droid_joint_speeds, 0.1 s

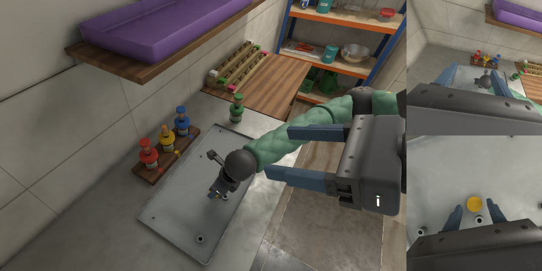R joints 58 38 -77 106 46 -82 66, 774 -113 42, 34 0 -94, 0 -100 0, 56. L joints 126 29 -109 141 51 -87 115, 605 7 487, 88 -3 -47, -3 -100 1, 75. Torso joints 762. Base. Camera 599 232 725, 37 -57 -73, -84 -54 -1

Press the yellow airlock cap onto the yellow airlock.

[-0.07, -0.01, -0.02, -0.06, -0.07, 0.08, -0.01, 0.49, 0.00, 0.00, 0.00, 0.00, 0.00, 0.00, 0.00, 0.32, 0.000, 0.000, 0.000, 0.00]
